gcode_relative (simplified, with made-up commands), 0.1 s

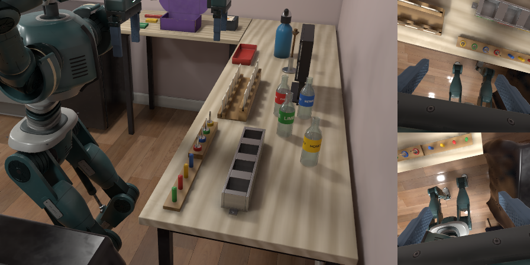R 357 -216 448, 0 0 -100, 0 -100 0, 110. L 523 182 382, 0 0 -100, 0 -100 0, 110. Base. Camera 752 -1166 773, -19 85 -49, 97 22 2

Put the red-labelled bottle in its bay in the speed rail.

M100 (base) 26.5 -12.5 -0.3
